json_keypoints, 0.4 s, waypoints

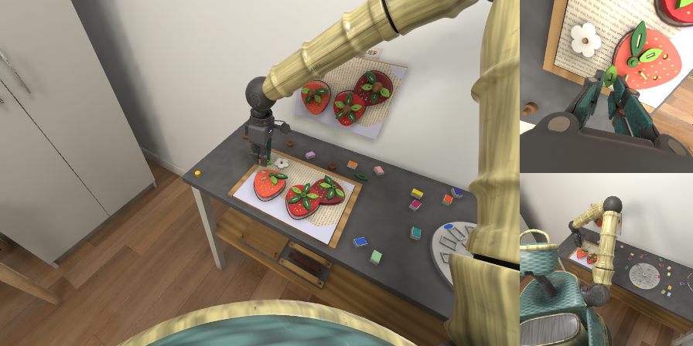R 718 -98 70, 0 0 -100, -86 51 0, 18. Base. Head -8 46. Camera 130 -12 612, 69 -10 -72, -14 -99 0
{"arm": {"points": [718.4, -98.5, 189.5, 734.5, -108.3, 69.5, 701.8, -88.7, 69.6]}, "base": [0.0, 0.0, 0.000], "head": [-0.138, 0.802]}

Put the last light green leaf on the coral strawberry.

{"arm": {"points": [692.4, -82.8, 184.4, 705.6, -90.9, 64.3, 678.5, -75.2, 64.4]}}
